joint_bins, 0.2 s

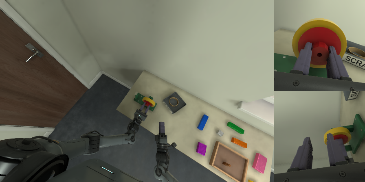R joints -7 33 -75 87 64 16 -58, 335 -119 154, 95 32 0, 0 0 -100, 31. L joints 3 2 -67 49 62 18 -140, 439 27 94, 99 -16 -1, -16 -99 3, 32. Torso joints 623. Base. Camera 213 22 931, 35 14 -93, 38 -92 0

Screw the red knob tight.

128 128 128 128 128 128 128 84 135 128 110 120 141 117 69 127 128 128 128 128
